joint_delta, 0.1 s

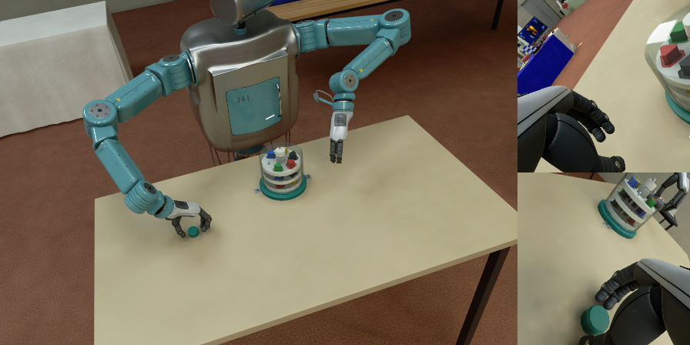R joints 101 64 -114 80 135 -62 -93, 483 -355 16, 0 0 -100, 0 100 0, 47, tips 15 16 124, 24 78 126, 6 77 126. L joints 116 49 -114 125 60 -50 57, 484 135 111, 0 0 -100, -85 53 0, 29, tips 15 -24 124, 24 -69 125, 7 -69 125. Torso joints 235. Base. Camera 1399 -414 941, -74 23 -64, 38 92 -10

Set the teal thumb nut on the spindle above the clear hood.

R499500500500500501500497t500503500i500498500m500498500 L500500500500500500500501t500500500i500500500m500500500 B500500500
